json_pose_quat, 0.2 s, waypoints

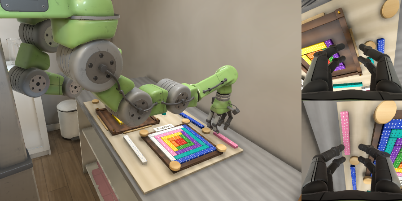R 689 -179 74, 10 -1 -100, -99 11 -10, 33, tips 18 -25 146, 18 24 146, -18 24 146, -18 -25 146. L 431 339 78, 0 0 -100, 44 90 0, 34, tips 18 25 147, 18 -25 147, -18 -24 146, -18 25 147. Base. Camera -104 -652 594, 57 70 -42, 79 -61 5
{"right": {"position": [0.689, -0.179, 0.074], "rotation": [0.032, -0.667, 0.744, -0.036], "gripper": 0.033, "thumb": [0.018, -0.025, 0.146], "index": [0.018, 0.024, 0.146], "middle": [-0.018, 0.024, 0.146], "ring": [-0.018, -0.025, 0.146]}, "left": {"position": [0.431, 0.339, 0.078], "rotation": [0.000, 0.225, 0.974, 0.000], "gripper": 0.034, "thumb": [0.018, 0.025, 0.147], "index": [0.018, -0.025, 0.147], "middle": [-0.018, -0.024, 0.146], "ring": [-0.018, 0.025, 0.147]}, "base": [0.000, 0.000, 0.000]}

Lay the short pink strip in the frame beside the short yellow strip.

{"right": {"position": [0.704, -0.211, 0.056], "rotation": [0.041, -0.666, 0.743, -0.045]}, "left": {"middle": [-0.018, -0.025, 0.147]}}
